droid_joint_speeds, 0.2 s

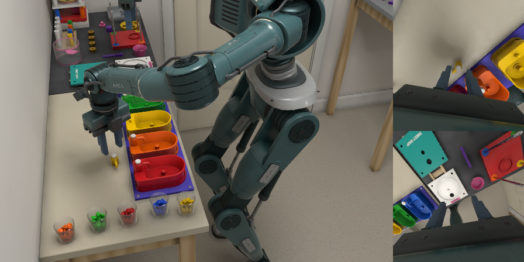R joints 102 80 -105 123 -90 86 -119, 355 -341 169, 0 0 -100, -30 -95 0, 60. L joints 88 37 -109 94 87 -70 -1, 477 174 62, 0 0 -100, -86 -51 0, 34. Torso joints 413. Base. Camera 456 1056 801, -18 -76 -63, -97 23 0

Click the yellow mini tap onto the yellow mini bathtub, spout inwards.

[0.06, 0.00, 0.05, 0.00, 0.07, 0.08, -0.01, 0.46, 0.16, -0.05, -0.24, 0.00, 0.12, 0.15, 0.01, 0.69, -0.032, 0.000, 0.000, 0.00]
